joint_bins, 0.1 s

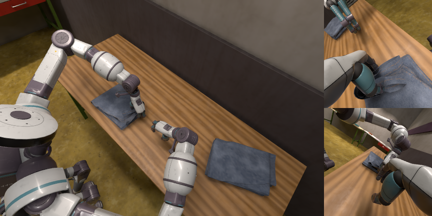R joints 113 52 -70 99 129 -73 -62, 691 -133 119, -6 26 -96, -23 94 26, 50, tips 21 23 153, 29 93 154, 6 93 154. L joints -27 138 59 112 109 -56 -17, 657 120 56, -8 34 -94, -22 91 35, 45, tips 21 -25 154, 30 -87 155, 6 -93 156. Torso joints 277. Base. Camera 425 -530 1102, 32 46 -83, 85 -53 3

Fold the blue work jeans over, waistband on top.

128 128 128 128 128 128 128 106 128 128 128 128 128 128 128 128 128 127 127 129 128 130 129 126 127 128 126 128 129 130 129 128 129 128 128 128 128 128
